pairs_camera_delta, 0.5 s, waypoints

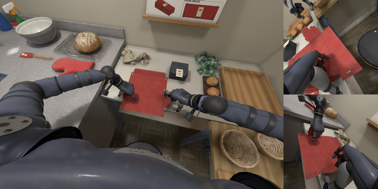R 150 47 577, -21 43 88, -55 -79 26, 38, tips 15 10 114, 15 83 114, 6 43 74, -10 40 66, -21 39 60. L -92 20 708, -9 49 87, -98 -22 2, 73, tips 15 12 123, 15 -108 123, 6 -44 74, -10 -40 66, -21 -39 59. Base. Camera 635, 0 -51 -86

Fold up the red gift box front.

R: position x=-4 y=+13 z=-1 rotation rx=-6.5 ry=+9.5 rz=+18.0 grip=-1 thumb thumb_x=+0 thumb_y=+0 thumb_z=+0 middle middle_x=+0 middle_y=+0 middle_z=+0 ring ring_x=+0 ring_y=+0 ring_z=+1 little little_x=+0 little_y=+0 little_z=+0 | L: position x=-1 y=+3 z=+4 rotation rx=+0.1 ry=-0.4 rz=+0.2 grip=+1 thumb thumb_x=+0 thumb_y=+1 thumb_z=+0 index index_x=+0 index_y=-4 index_z=-2 middle middle_x=+0 middle_y=+0 middle_z=-1 ring ring_x=+0 ring_y=+0 ring_z=+0 little little_x=+0 little_y=+0 little_z=+0 | base forward=+0 left=+0 turn_left=+0.0
